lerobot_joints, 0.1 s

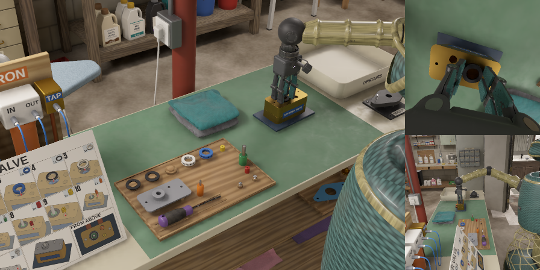R joints 110 60 70 104 99 86 -136, 727 -364 96, 0 0 -100, 4 100 0, 40. Torso joints 522. Base. Camera -243 816 1043, 61 -52 -60, -63 -77 3
{"j1.pos": 110.2, "j2.pos": 60.1, "j3.pos": 70.3, "j4.pos": 103.9, "j5.pos": 98.9, "j6.pos": 86.0, "j7.pos": -136.1, "grip.pos": 36, "t1.pos": 522.0, "forward.pos": 0.0, "left.pos": 0.0, "turn_left.pos": 0.0}

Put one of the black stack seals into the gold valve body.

{"j1.pos": 110.2, "j2.pos": 60.1, "j3.pos": 70.3, "j4.pos": 104.0, "j5.pos": 99.0, "j6.pos": 85.9, "j7.pos": -136.1, "grip.pos": 45, "t1.pos": 522.0, "forward.pos": -0.1, "left.pos": 0.0, "turn_left.pos": 0.0}
